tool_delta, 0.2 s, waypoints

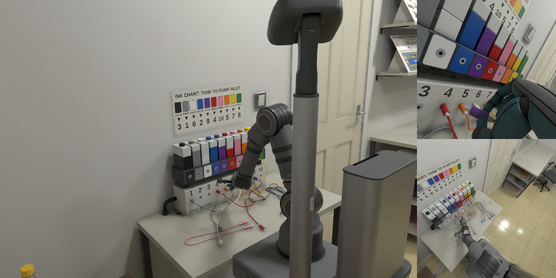R 75 562 1249, -27 82 50, 30 -42 85, 1, tips 15 28 91, 16 46 92, 5 38 53. Base. Camera 696, -1 26 96, 100 5 0

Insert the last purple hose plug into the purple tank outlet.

R501518493497494521499t503522486i505480484m500500500 B500500500
